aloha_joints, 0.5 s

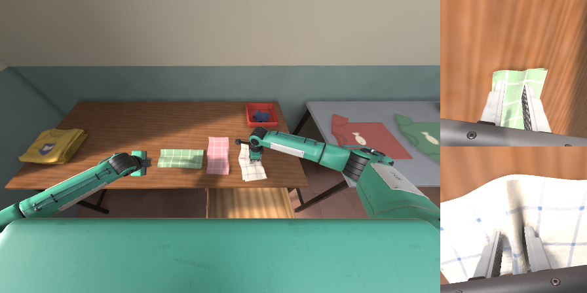R joints 54 35 -84 88 60 -74 -32, 563 -177 799, 0 0 -100, 100 -3 0, 27. L joints 9 63 -40 117 27 -57 -38, 506 367 865, 53 0 -85, 85 0 53, 22. Torso joints 757. Base. Head 0 54. Camera 128 1 1537, 58 0 -81, 0 -100 0
[0.164, 1.092, -0.702, 2.035, 0.470, -0.992, -0.660, 0.20, 0.941, 0.604, -1.468, 1.532, 1.054, -1.295, -0.567, 0.25, 0.757, 0.000, 0.000, 0.000, 0.001, 0.948]

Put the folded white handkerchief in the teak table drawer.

[0.164, 1.092, -0.702, 2.035, 0.470, -0.992, -0.660, 0.20, 0.938, 0.606, -1.466, 1.531, 1.060, -1.290, -0.573, 0.12, 0.757, 0.000, 0.000, 0.000, 0.000, 0.949]
